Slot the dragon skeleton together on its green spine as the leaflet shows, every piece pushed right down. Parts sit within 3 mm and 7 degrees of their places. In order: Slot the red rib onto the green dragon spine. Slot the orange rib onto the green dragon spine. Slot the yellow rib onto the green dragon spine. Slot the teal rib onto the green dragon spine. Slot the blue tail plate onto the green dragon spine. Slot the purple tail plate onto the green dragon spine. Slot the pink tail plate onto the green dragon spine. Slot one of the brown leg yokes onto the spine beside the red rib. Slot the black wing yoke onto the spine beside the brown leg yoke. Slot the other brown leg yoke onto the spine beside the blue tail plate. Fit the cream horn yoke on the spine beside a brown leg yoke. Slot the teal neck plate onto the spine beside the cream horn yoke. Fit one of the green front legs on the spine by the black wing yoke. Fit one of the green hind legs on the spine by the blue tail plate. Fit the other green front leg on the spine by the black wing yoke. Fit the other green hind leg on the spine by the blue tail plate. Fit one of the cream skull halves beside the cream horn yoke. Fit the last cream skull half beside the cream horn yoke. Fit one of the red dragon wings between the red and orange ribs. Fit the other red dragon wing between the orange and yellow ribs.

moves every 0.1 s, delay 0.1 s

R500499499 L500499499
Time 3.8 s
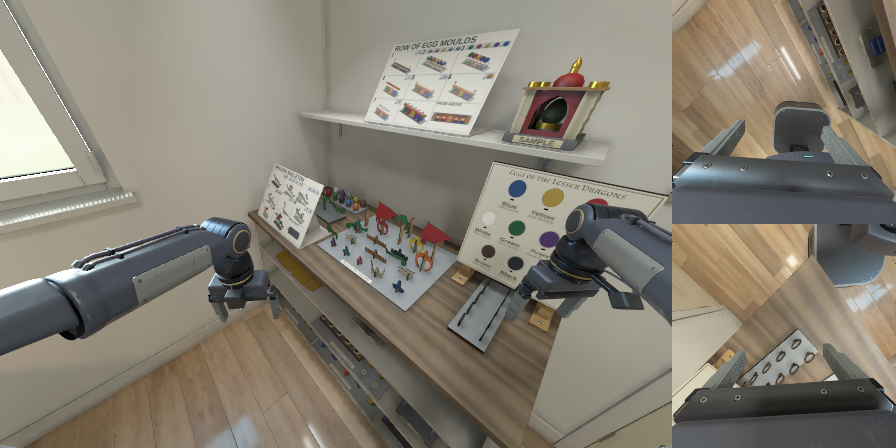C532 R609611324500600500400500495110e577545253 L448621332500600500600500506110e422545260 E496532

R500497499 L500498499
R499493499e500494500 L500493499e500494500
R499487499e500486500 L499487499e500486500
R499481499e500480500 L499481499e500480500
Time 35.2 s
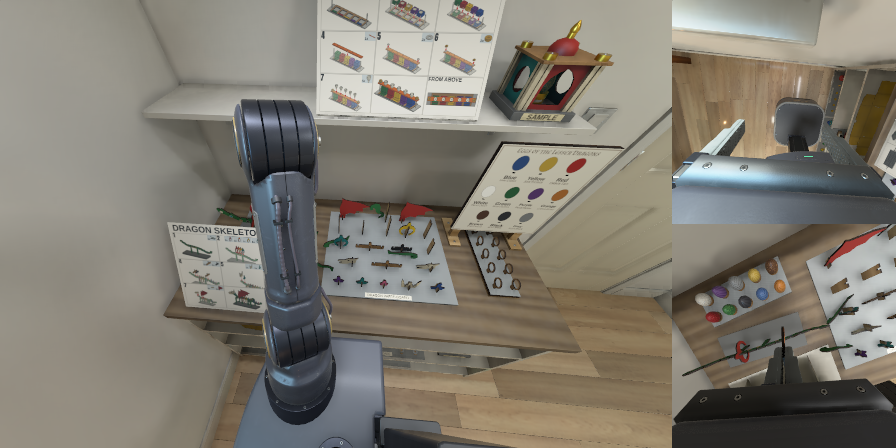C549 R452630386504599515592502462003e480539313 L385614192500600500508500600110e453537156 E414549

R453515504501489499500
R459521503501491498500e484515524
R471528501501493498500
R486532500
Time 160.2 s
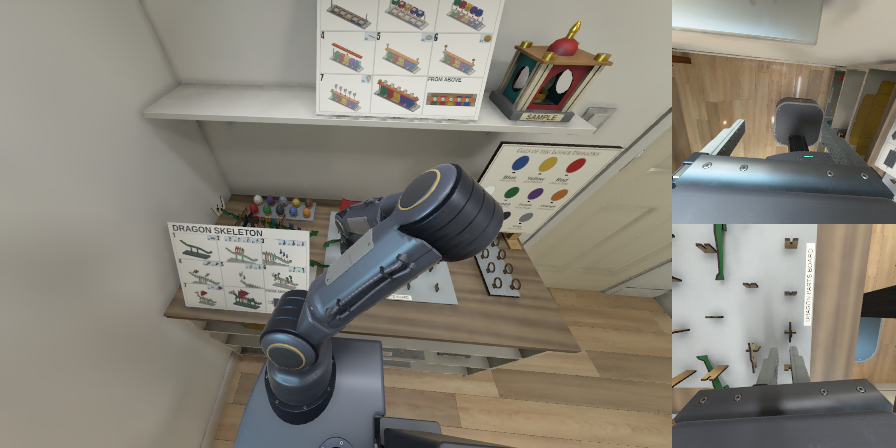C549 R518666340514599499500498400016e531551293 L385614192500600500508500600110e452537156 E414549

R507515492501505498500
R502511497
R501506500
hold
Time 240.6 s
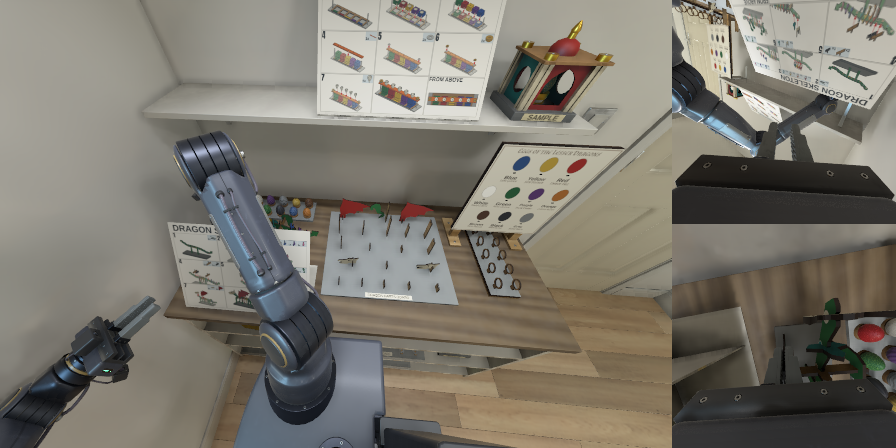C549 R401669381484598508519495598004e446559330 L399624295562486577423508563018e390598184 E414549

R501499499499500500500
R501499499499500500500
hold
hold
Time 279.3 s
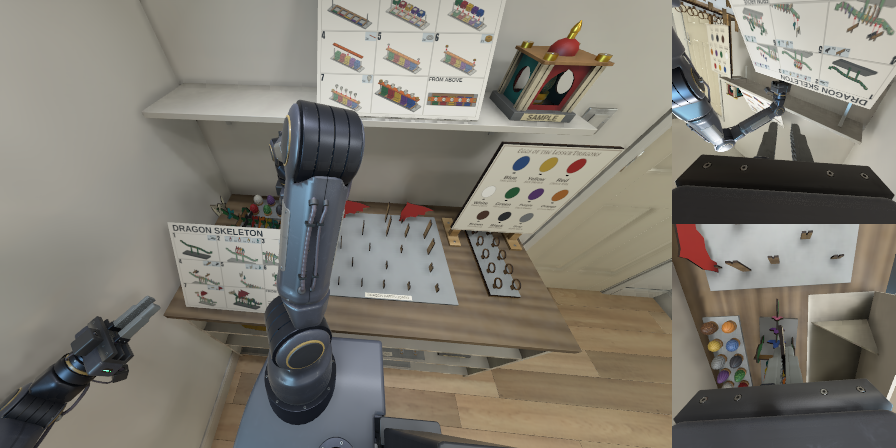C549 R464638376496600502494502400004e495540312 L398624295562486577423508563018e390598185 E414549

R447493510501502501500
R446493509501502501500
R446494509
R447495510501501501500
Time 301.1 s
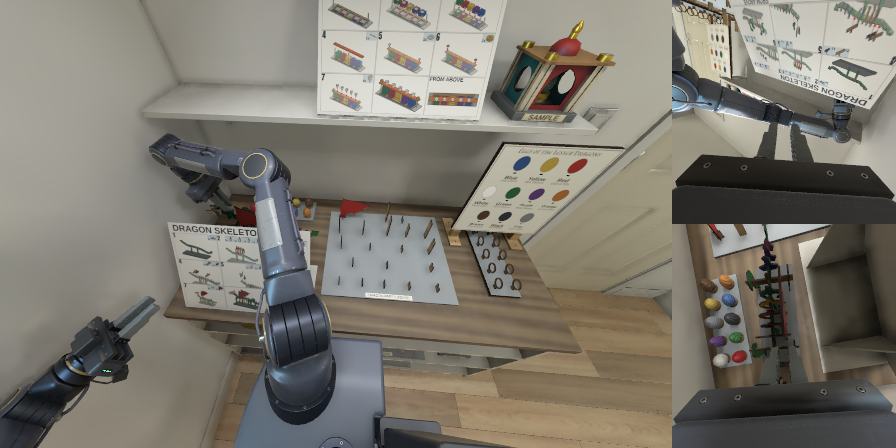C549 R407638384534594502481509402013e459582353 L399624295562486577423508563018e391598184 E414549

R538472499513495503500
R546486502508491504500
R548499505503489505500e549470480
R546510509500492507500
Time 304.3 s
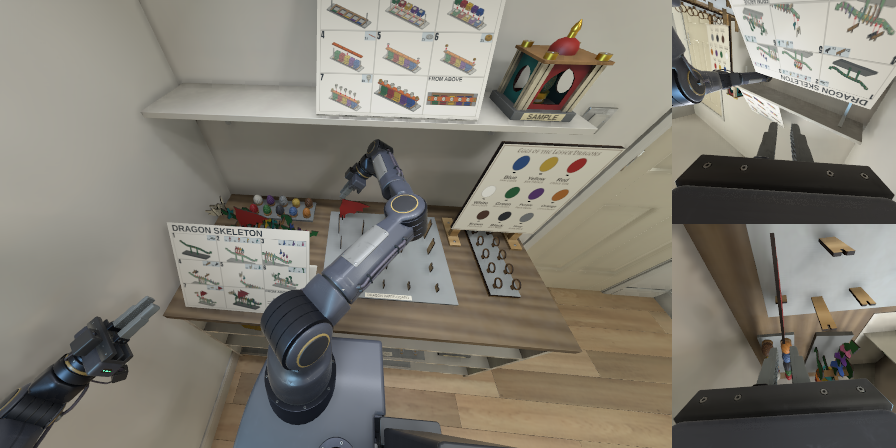C549 R505655416448585504492500400016e541600335 L398624295562486577423508563018e390598184 E414549

R500523499
R500522499501500500500
R501521498
R501520499
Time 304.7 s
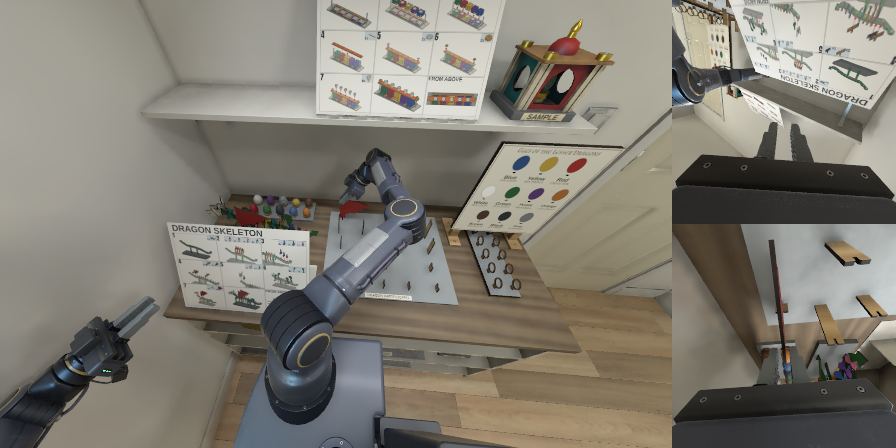C549 R505665416447585504492500400016e541605335 L398624295562486577423508563018e390598184 E414549

R501521499
R501520500
R501514499
R500507499
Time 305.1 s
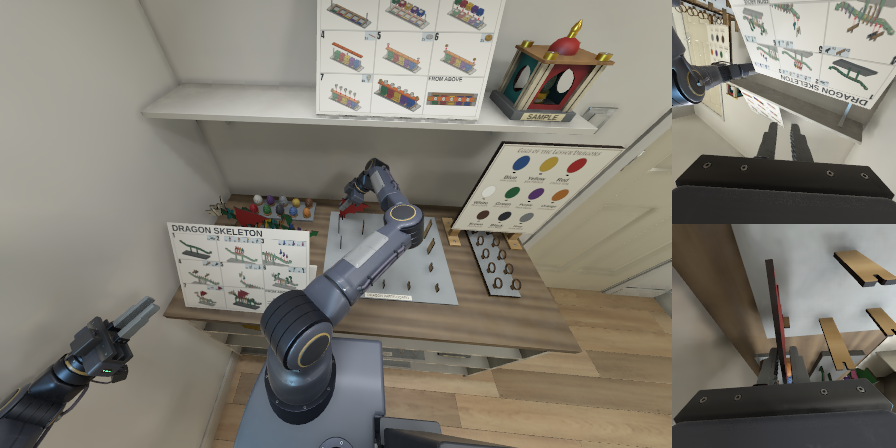C549 R505674416447585505491500400016e542610336 L398624295562486577423508563018e390598184 E414549

hold
hold
R501499499500501500484
hold
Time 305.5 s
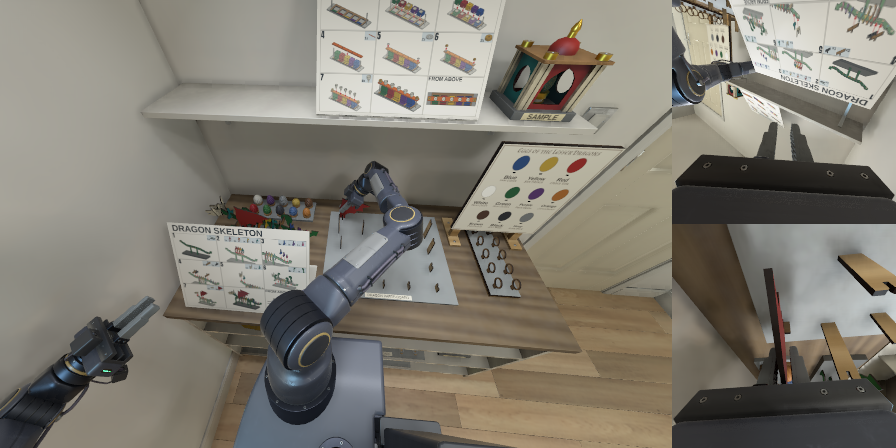C549 R505676416448585505492500400016e542611336 L398624295562486577423508563018e390598184 E414549

hold
hold
hold
hold
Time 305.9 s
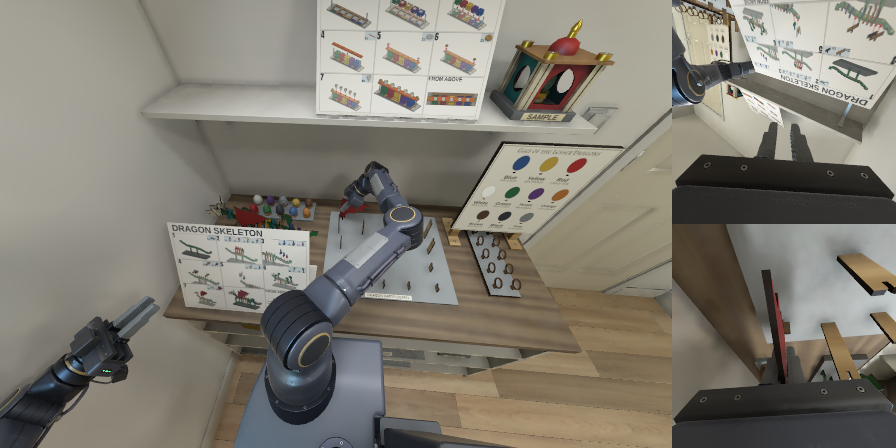C549 R505676416448585505491500400004e542611336 L398624295562486577423508563018e390598184 E414549

hold
hold
R500497499500499499500
R500495499500499498500
R500492499
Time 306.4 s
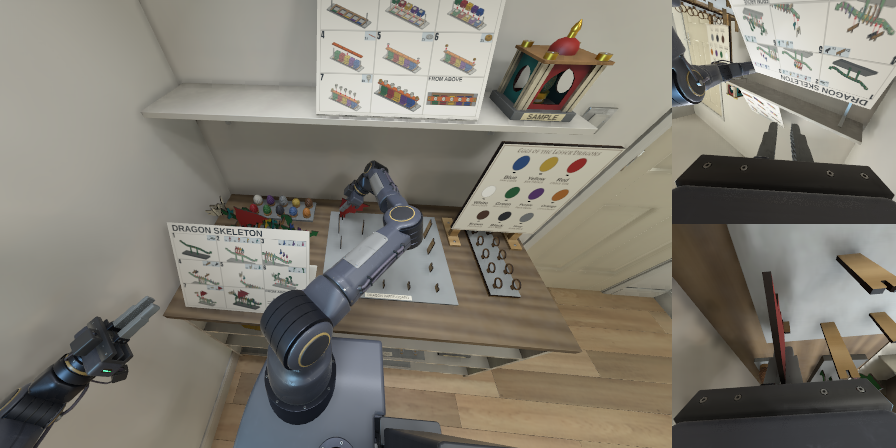C549 R505676416448585504491500400004e542611336 L398624295562486577423508563018e390598184 E414549

R500489499
R500491499
R500495499
hold
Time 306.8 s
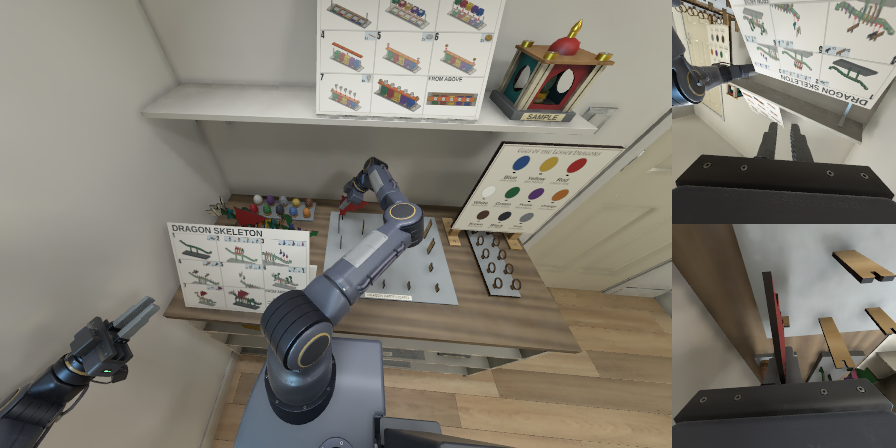C549 R505672416449586504492500400004e541608336 L398624295562486577423508563018e390598184 E414549

hold
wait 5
R498487499
R495473498500501500500
R485464495500502500500
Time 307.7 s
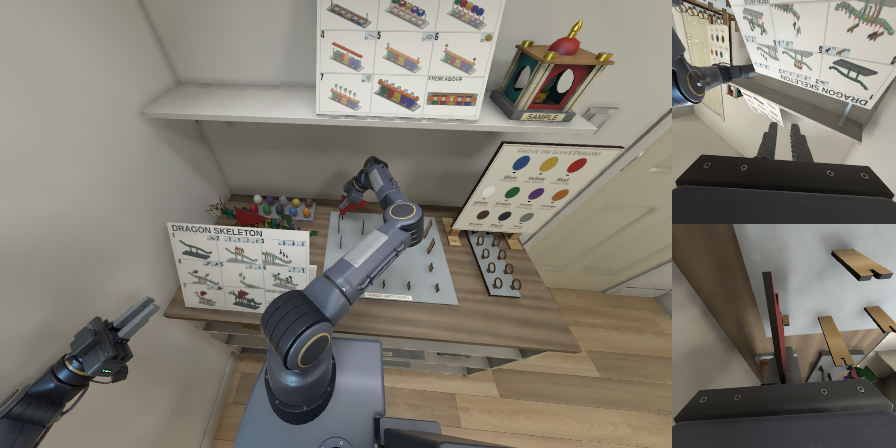C549 R505672416449586504492500400004e541607336 L398624295562486577423508563018e390598184 E414549

R473463492499503501500
R462467490
R455473489500502501500
R452480488500502501500
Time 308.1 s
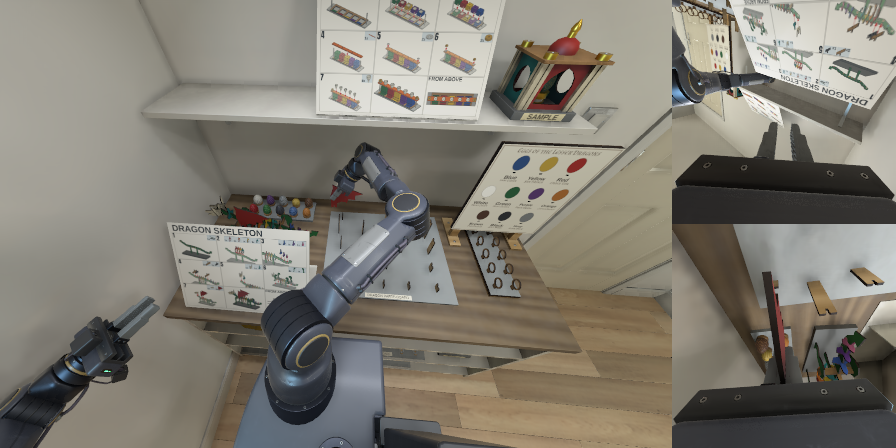C549 R493655413449586505488499401004e541597334 L398624295562486577423508563018e390598184 E414549

R451484488500502501500
R449487488501502501500
R450490488
R451491488501501501500
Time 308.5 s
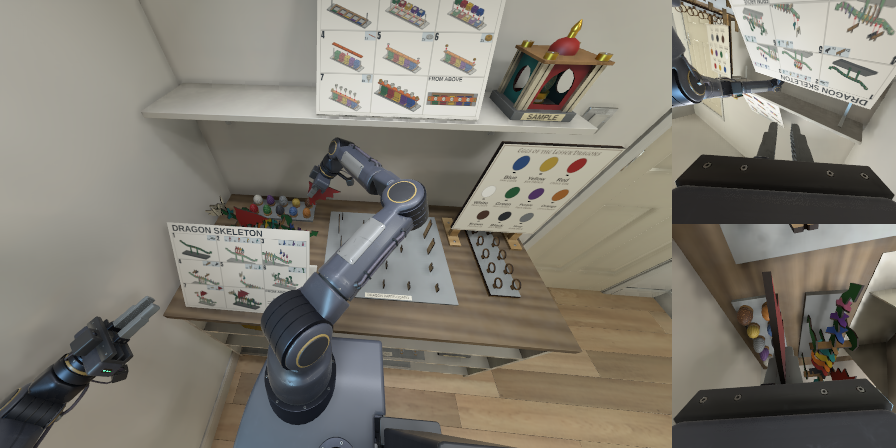C549 R471648408449585507485500401004e537589335 L398624295562486577423508563018e390598184 E414549

R449492487
R449493488500501500500
R449493489501501500500
R449494489501501500500
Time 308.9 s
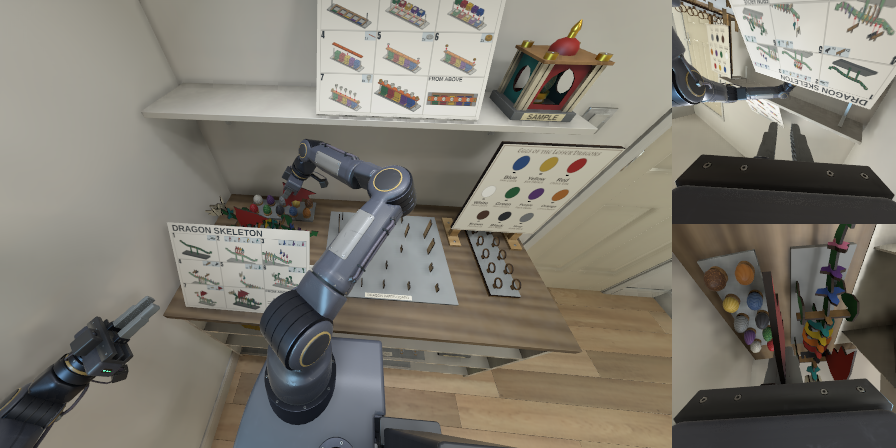C549 R449645404449585509484500401004e529583339 L398624295562486577423508563018e390598184 E414549

R450495489500501500500
R452497490
R455498491500501499500
R463499493
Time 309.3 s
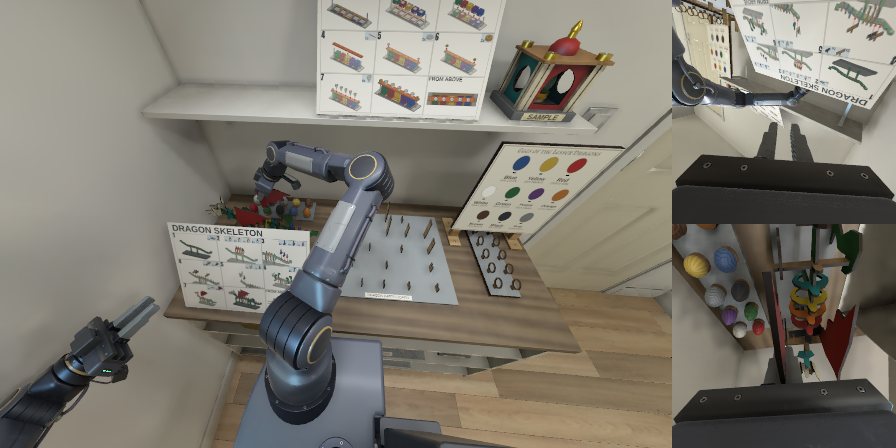C549 R427644400449585509482500402004e516579345 L398624295562486577423508563018e390598184 E414549

R472500494
R485503497500500500500
R495505499
R501504499
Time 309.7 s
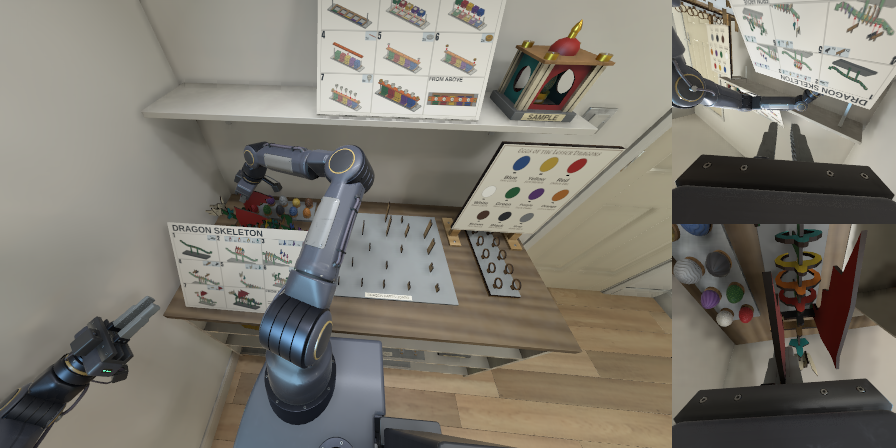C549 R414645398450586510482500402004e507578349 L398624295562486577423508563018e390598184 E414549

hold
hold
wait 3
R502498500
hold
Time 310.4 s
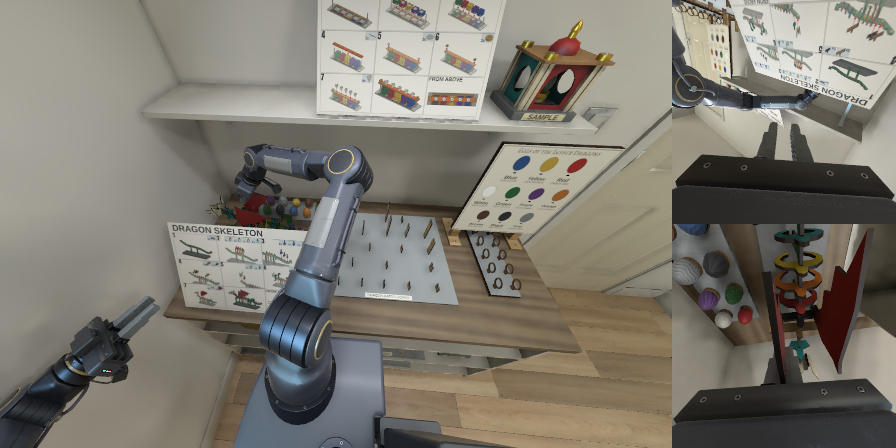C549 R414646398450586510482500402004e507578349 L398624295562486577423508563018e390598184 E414549

hold
hold
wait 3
R502501499498500502500
R504504500497500503500
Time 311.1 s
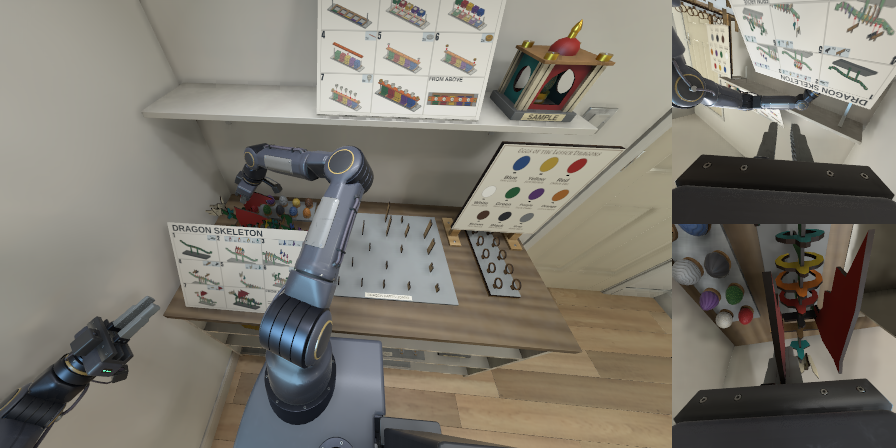C549 R414646398450586509482500402004e507578349 L398624295562486577423508563018e390598184 E414549

R503506500
R501506498499500501500
R500507497
R500506499
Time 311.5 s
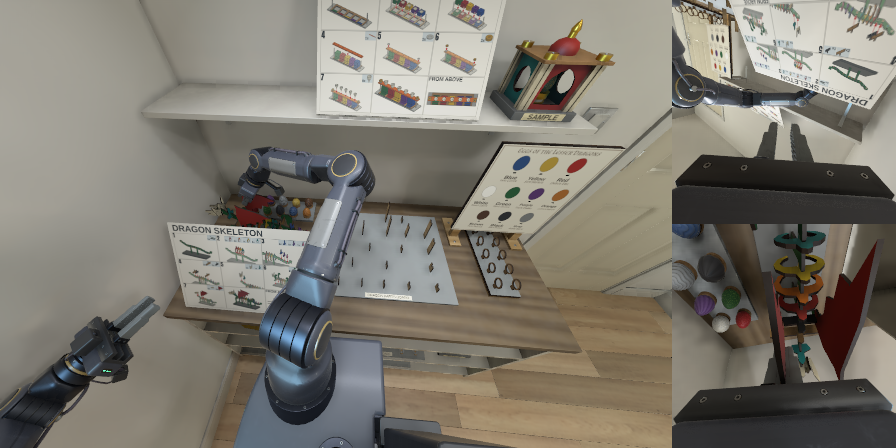C549 R415649398448585507482497402004e508582350 L398624295562486577423508563018e390598184 E414549

R500505500499500500500
R501504500497500500500
R501503500497500500500
R501503500498500499500
